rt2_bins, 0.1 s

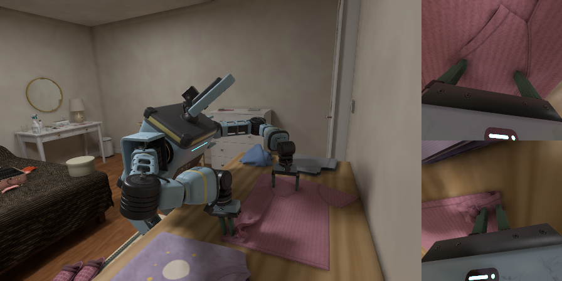R 401 -235 796, 14 1 -99, -99 0 -14, 19. L 543 226 797, 0 0 -100, -100 0 0, 104. Base. Camera 680 -947 1333, -41 88 -24, 91 42 -4

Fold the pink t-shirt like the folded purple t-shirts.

0 129 128 128 128 129 128 184 128 128 128 128 128 128 13 128 128 128
